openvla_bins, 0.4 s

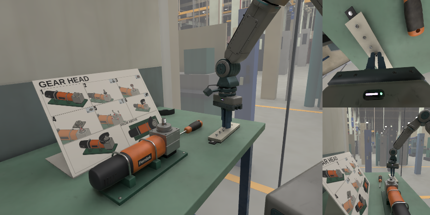R 261 69 783, 6 97 25, -42 -20 88, 8. Base. Camera 313, -6 -97 -25

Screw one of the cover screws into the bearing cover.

127 107 123 128 128 128 0 128 128 128
